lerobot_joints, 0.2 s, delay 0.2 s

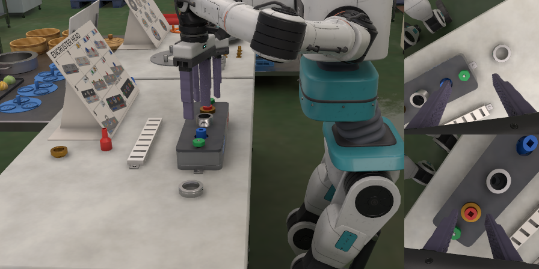R joints 87 15 -80 100 -91 99 145, 403 -11 111, 0 0 -100, 87 49 0, 53. L joints 114 57 -99 115 106 -94 -143, 401 250 173, 1 0 -100, 35 94 0, 80. Torso joints 358. Base. Camera 259 1440 633, 10 -91 -41, -99 -9 -4
{"right_j1.pos": 87.2, "right_j2.pos": 15.1, "right_j3.pos": -80.2, "right_j4.pos": 99.8, "right_j5.pos": -91.1, "right_j6.pos": 99.4, "right_j7.pos": 145.0, "right_grip.pos": 41, "left_j1.pos": 113.5, "left_j2.pos": 57.0, "left_j3.pos": -99.2, "left_j4.pos": 114.7, "left_j5.pos": 105.5, "left_j6.pos": -94.3, "left_j7.pos": -143.3, "left_grip.pos": 62, "t1.pos": 357.8, "forward.pos": 0.0, "left.pos": 0.0, "turn_left.pos": 0.0}

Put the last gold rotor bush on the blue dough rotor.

{"right_j1.pos": 87.2, "right_j2.pos": 14.9, "right_j3.pos": -80.2, "right_j4.pos": 99.6, "right_j5.pos": -91.1, "right_j6.pos": 99.4, "right_j7.pos": 145.0, "right_grip.pos": 41, "left_j1.pos": 113.5, "left_j2.pos": 57.2, "left_j3.pos": -99.1, "left_j4.pos": 114.8, "left_j5.pos": 105.6, "left_j6.pos": -94.3, "left_j7.pos": -143.3, "left_grip.pos": 62, "t1.pos": 357.8, "forward.pos": 0.0, "left.pos": 0.0, "turn_left.pos": 6.0}
